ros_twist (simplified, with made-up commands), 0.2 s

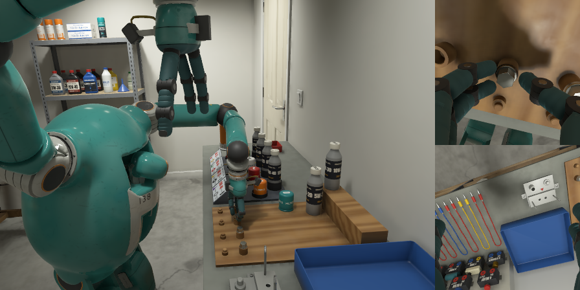R 388 -327 493, 0 0 -100, 0 100 0, 126, tips 0 -75 146, 12 74 147, -12 74 147. L 386 147 48, -4 8 -100, 43 -90 -9, 23, tips 0 20 145, 12 -19 147, -12 -19 147. Base. Camera 534 -736 572, -22 93 -29, 98 22 -4

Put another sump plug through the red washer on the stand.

right_twist: {linear: {x: 0.000, y: 0.000, z: 0.000}, angular: {x: 0.00, y: 0.00, z: 0.00}}
right_gripper: {position: 0.126}
right_thumb: {thumb_x: 0.000, thumb_y: 0.000, thumb_z: 0.000}
right_index: {index_x: 0.000, index_y: 0.000, index_z: 0.000}
right_middle: {middle_x: 0.000, middle_y: 0.000, middle_z: 0.000}
left_twist: {linear: {x: 0.000, y: 0.000, z: 0.000}, angular: {x: 0.00, y: 0.00, z: 0.00}}
left_gripper: {position: 0.014}
left_thumb: {thumb_x: 0.000, thumb_y: -0.005, thumb_z: 0.000}
left_index: {index_x: 0.000, index_y: 0.005, index_z: 0.000}
left_middle: {middle_x: 0.000, middle_y: 0.005, middle_z: 0.000}
cmd_vel: {linear: {x: 0.000, y: 0.000}, angular: {z: 0.00}}
